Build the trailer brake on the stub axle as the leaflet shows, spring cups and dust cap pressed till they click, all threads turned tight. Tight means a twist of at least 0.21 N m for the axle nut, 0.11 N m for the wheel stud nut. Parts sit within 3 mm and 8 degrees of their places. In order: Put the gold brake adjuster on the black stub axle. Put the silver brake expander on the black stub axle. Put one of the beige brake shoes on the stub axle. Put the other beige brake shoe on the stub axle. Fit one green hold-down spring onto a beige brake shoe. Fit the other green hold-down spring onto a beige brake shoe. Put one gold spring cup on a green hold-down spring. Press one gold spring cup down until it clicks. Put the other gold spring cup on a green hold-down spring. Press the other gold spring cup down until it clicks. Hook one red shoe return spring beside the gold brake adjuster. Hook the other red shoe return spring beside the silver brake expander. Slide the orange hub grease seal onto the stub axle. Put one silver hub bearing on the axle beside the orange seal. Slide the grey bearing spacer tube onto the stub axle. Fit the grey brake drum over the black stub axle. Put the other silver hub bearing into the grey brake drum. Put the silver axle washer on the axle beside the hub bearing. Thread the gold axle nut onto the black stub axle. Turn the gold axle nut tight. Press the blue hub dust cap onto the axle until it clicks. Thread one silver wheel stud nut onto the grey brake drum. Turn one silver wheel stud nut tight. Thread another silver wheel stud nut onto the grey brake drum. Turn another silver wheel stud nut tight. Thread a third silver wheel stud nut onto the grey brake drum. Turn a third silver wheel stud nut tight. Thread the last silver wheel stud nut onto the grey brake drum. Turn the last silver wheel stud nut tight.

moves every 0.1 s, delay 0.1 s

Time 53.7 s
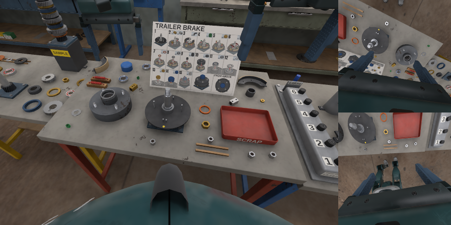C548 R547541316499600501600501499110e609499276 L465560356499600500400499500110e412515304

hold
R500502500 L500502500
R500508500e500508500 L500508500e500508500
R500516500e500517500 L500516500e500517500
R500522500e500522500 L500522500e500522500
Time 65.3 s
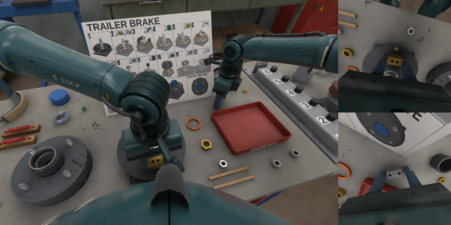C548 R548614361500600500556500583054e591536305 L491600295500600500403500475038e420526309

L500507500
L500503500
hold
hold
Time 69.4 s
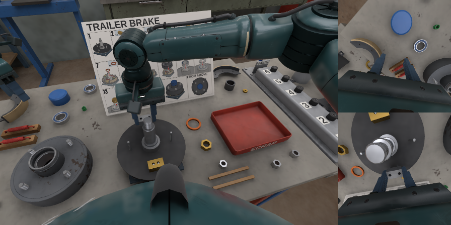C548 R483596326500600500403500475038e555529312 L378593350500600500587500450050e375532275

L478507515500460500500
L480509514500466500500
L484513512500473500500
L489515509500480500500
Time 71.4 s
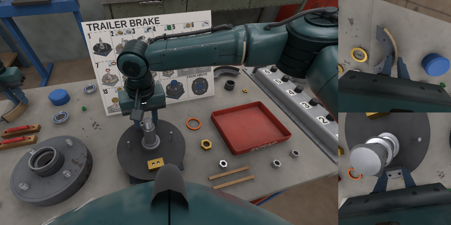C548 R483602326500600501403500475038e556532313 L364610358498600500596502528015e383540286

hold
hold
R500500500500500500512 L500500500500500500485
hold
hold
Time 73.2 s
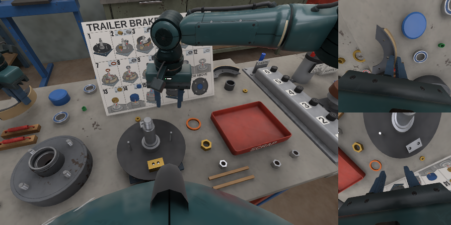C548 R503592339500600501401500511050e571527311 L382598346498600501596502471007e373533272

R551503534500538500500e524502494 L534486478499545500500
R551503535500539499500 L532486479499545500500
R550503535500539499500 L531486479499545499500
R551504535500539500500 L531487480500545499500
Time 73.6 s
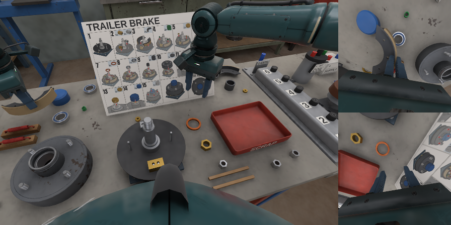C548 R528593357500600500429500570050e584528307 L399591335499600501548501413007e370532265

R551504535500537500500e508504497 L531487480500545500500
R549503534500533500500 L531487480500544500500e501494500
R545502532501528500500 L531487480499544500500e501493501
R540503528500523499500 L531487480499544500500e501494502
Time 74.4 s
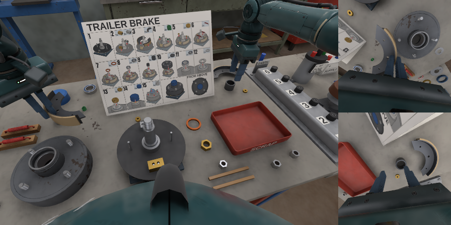C548 R564595381500600499498501600050e581534309 L426580318500600501429500430007e371528266

R506500505 L536484476499540500500
R502500502 L535485477499534500500
L530488481500526500500
L525490484500519500500
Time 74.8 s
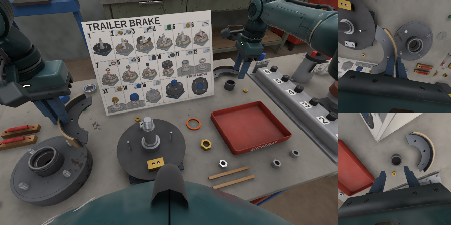C548 R567595383500600500500500600050e579535309 L442573308500600500402500481007e376523273

L517493489500510499500e508490508
L511495493500504499500
L506497496
hold
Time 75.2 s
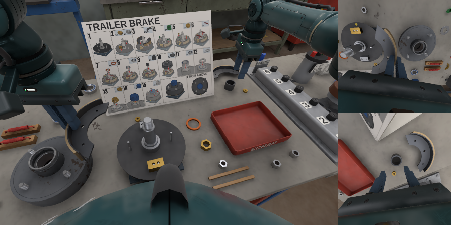C548 R567595383500600500500500600050e580535309 L450570302500600500400500501007e379519277

hold
hold
B500498502
B502494506
B505488512
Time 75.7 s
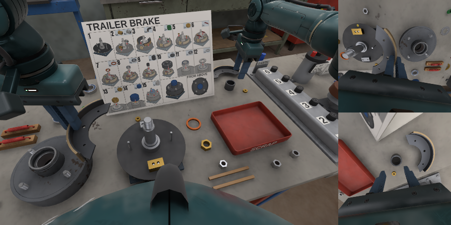C548 R567595383500600500500500600050e580535310 L451570302500600500400500501007e380519277

B508481518
B509476523
L501499500 B511472527
B513469531
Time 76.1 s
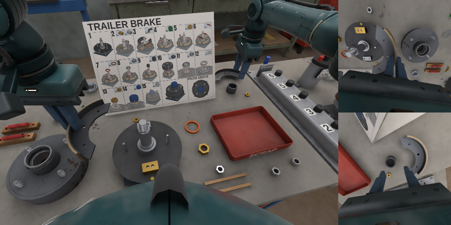C548 R567595383500600500500500600050e580535309 L450570302500600500400500501007e379519277

B514467533
B514467533
B513468532
B513469531
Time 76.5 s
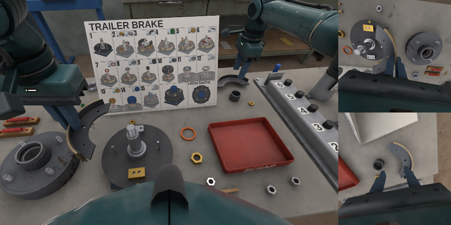C548 R567595383500600500500500600050e579535309 L450570302500600500400500501007e379519277

B511472528
B510476524
B508481519
B505487512
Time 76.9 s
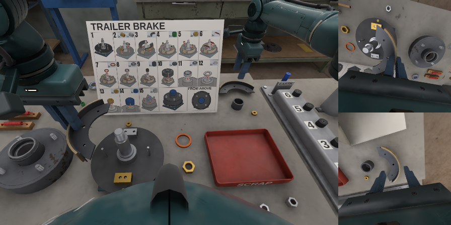C548 R567595383500600500500500600050e579535309 L450570302500600500400500501007e379519278

B502493507
hold
hold
hold
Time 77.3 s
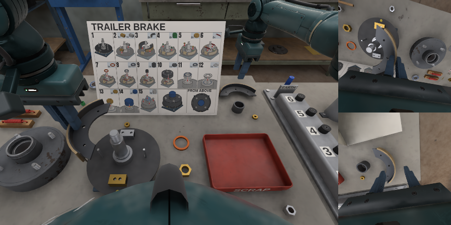C548 R567595383500600500500500600050e579535309 L450570302500600500400500501007e379519278

hold
hold
R501503499500500500472 L500505500
R501508498 L501512500
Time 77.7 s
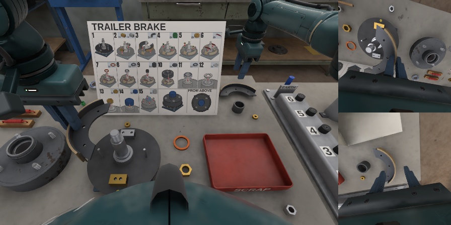C548 R567595383500600500500500600050e580535309 L450570302500600500400500501007e380519278

R502513498 L501523500
R502515498 L501531500
R501513499 L501532500
R500508500 L501528500
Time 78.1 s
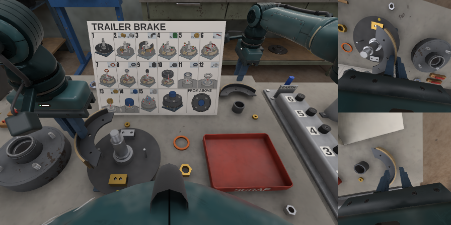C548 R568600382500600500500500600022e581537309 L451580302500600500400500501007e379523279

L500519499
L500511499
L500505500
hold
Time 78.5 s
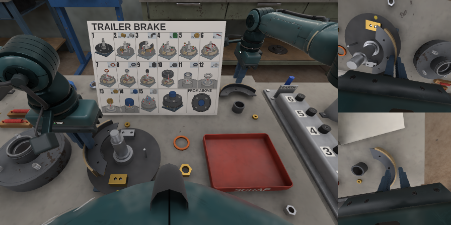C548 R568602382500600500500500600022e581538309 L451589302500600500400500501007e379527280

hold
hold
hold
R500504500 L500500500500499500500e501496500
R500509501 L500502499
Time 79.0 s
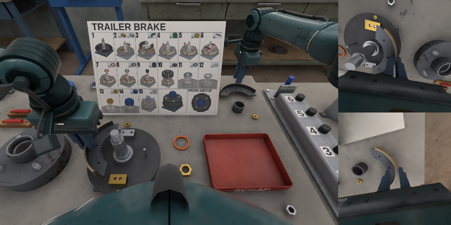C548 R568602382500600500500500600022e581538309 L451590302500600500400500501007e379528280

R501514501 L500505500499499500500
R500515501 L500508500
R500512501 L500509500498499500500
R500508500 L500511499497499500500
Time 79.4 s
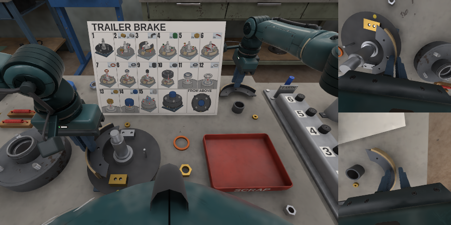C548 R568608383500600500500500600022e580541309 L451593302500600499400500499007e380528281

R500504500 L500511500497499500500
L500509500
L500506501500501499500
R500500500500500499500 L500503501501503499500
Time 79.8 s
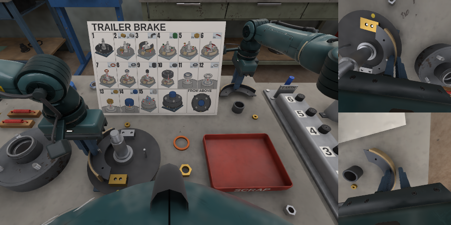C548 R568610383500600500500500600022e579543309 L451597302500600495400500498007e380530282

L500502501502502500500
L500502500503500500500
L500502500503499500500
L500501500502499500500
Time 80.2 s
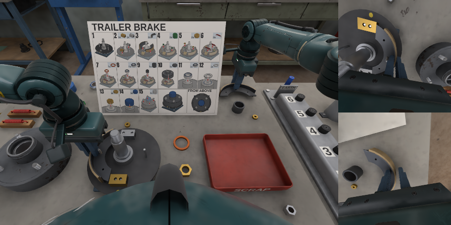C548 R568610383501600500500500600022e579543310 L451599302500600499400500500007e380531282

hold
hold
R500500500500500500478 L501500500500500500510
L501500500500500500506
L500500500
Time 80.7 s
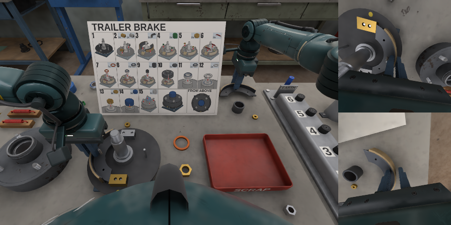C548 R568610383501600500500500600019e579543310 L451599302500600500400500500010e380531282

hold
hold
hold
R500497500 L501497500
R500492499 L501492500
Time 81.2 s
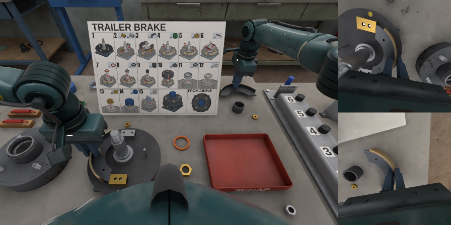C548 R568610383501600500500500600007e579543310 L451599302500600500400500500012e380531282

R500484496 L498483499
R501476490 L493474497
R501473479e532477487 L483473492
R501477466e542475479 L470479488
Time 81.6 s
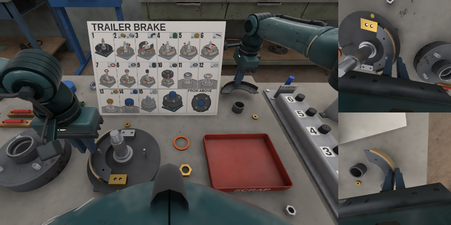C548 R568604381501600500500500600007e584539308 L449592301500600500400500500013e378529279

R498485457e542481475 L460487484
R492490451e538486474 L450495480
R483492449e529489478 L444502478
R471493450e518489484 L442507477
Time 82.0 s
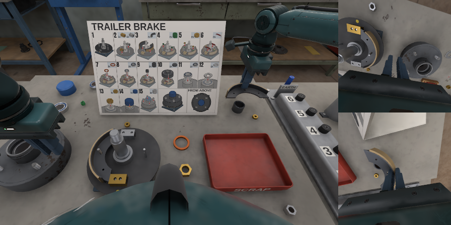C548 R566596363500600501500499600007e601529298 L432585295500600500400500499013e367533257

R461493455500500500500 L443510477500498501500
R456494460 L443512478500492501500
R453494462 L447511480500482501500e513524441
R450494464499500500500 L454510483500467501500e514519455
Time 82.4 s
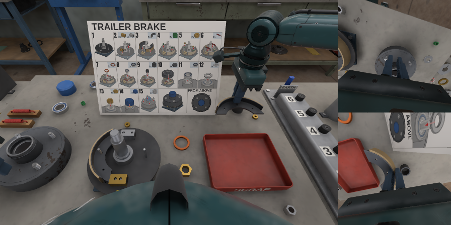C548 R551594343500600502500498600007e606526294 L407589285501600500400501494013e366546223

R448493466499506500500 L461510485499457500500e513506466
R450494467499517500500 L465509487499454500500e511499473
R453494468500528500500 L468509489500454501500e510500477
R458495471500538500500 L470510489500454501500e509502481
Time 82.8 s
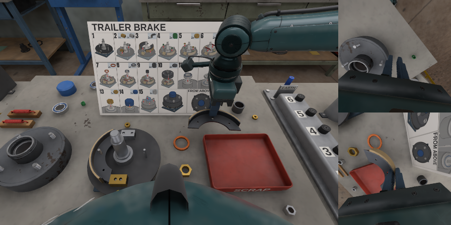C548 R529591327501600501512499599007e596522300 L389594278501600500420500440013e371551206

R462495474500544501500 L472511489500457500500e509504484
R465495476500546501500 L474512490500462500500e508505487
R467495477500545500500 L477514492500468501500e507505489
R467496478500544500500 L482518493500475500500
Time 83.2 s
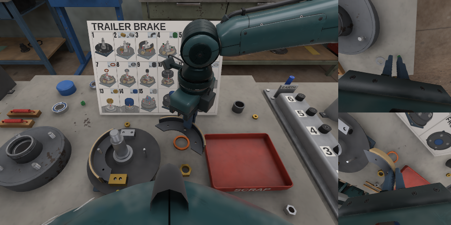C548 R512589315500600500568499573007e583516304 L376598273500600500473500404013e375552198

R467497478500541501500 L488518495500484500500
R470498480500535501500e470488501 L495513498500493500500
R473498481500529501500 L499507500
R477499484500521501500 L500503500
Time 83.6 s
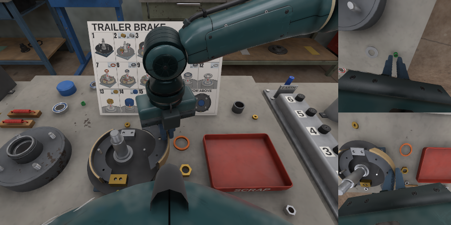C548 R497588306500600500598500521007e568510306 L371605271500600500499500400013e377553196

R483502488500513501500
R491504494
R497504498500501500500
hold
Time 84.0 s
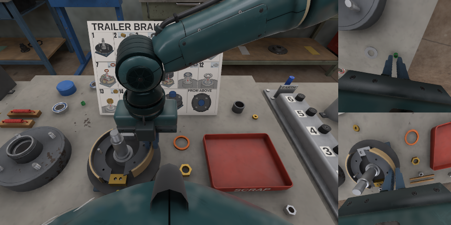C548 R490589301500600500600500499007e560509307 L371606271500600500499500400013e377553196

R500500500
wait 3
L500500500500500500516
hold
hold
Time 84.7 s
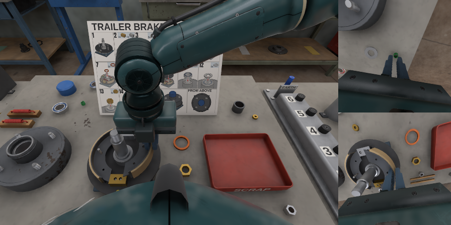C548 R490589301500600500600500499007e559509307 L371606271500600500499500400017e377553196

hold
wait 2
R500500500 L500501499
R500501501 L500505498
R500503501500500501500 L500509498
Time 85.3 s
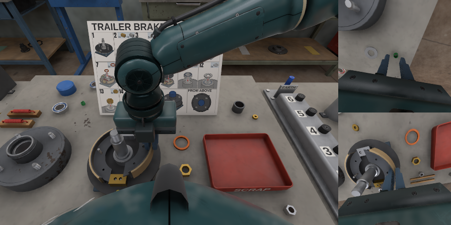C548 R490590301500600500600500499007e559509307 L371606271500600500499500400029e377553196

R499506500 L499513498
R500508500501500500500 L500514499
R500510500503499500500 L500511499
R500511500503499500500 L500506500
